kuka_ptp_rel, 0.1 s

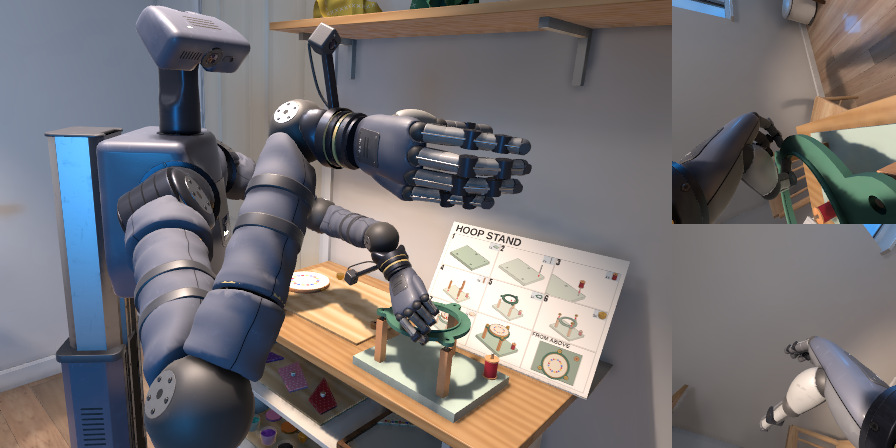R joints 33 66 15 142 14 -108 135, 428 -470 555, 99 -13 0, -13 -99 -7, 96, tips 15 -12 123, 21 106 124, 4 106 125, -13 107 122, -28 104 102. L joints 59 27 -76 106 55 -46 -47, 520 -62 134, 64 -18 -75, 32 95 5, 9, tips 18 -30 107, 18 -62 108, 7 -44 63, -10 -43 56, -22 -42 51. Torso joints 717. Base. Camera 227 -932 600, 11 96 -26, 99 -10 4

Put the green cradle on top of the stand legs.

L: PTP_REL {A1 -0.21, A2 -0.07, A3 -0.12, A4 -0.26, A5 -0.14, A6 0.26, A7 -0.14}
L: GRIP(0.0)
